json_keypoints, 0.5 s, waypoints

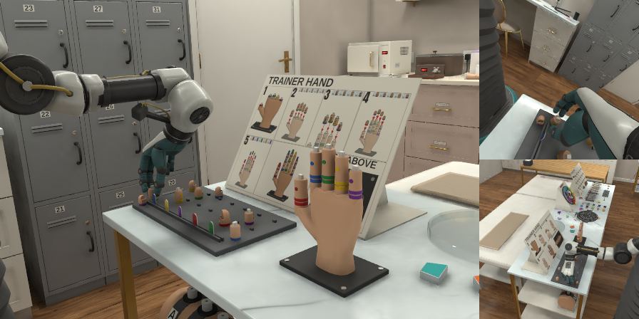R 457 -85 40, -21 0 -98, 3 100 0, 24, tips 15 27 124, 24 67 126, 6 67 125, -10 40 66, -21 39 59. Base. Camera 44 -962 331, 58 78 -24, 79 -61 -5
{"arm": {"points": [482.7, -85.4, 157.5, 456.8, -107.2, 40.3, 458.2, -63.0, 40.1], "thumb": [15.3, 27.3, 124.1], "index": [24.2, 66.6, 125.5], "middle": [6.4, 66.6, 125.3], "ring": [-10.2, 40.1, 65.6], "little": [-21.4, 39.3, 59.1]}, "base": [0.0, 0.0, 0.000]}

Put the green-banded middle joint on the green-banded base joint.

{"arm": {"points": [482.8, -85.4, 147.9, 457.3, -107.4, 30.6, 458.8, -62.9, 30.3], "thumb": [15.4, 26.5, 124.1], "index": [24.2, 66.5, 125.6], "middle": [6.3, 66.6, 125.3], "little": [-21.1, 38.8, 58.2]}}
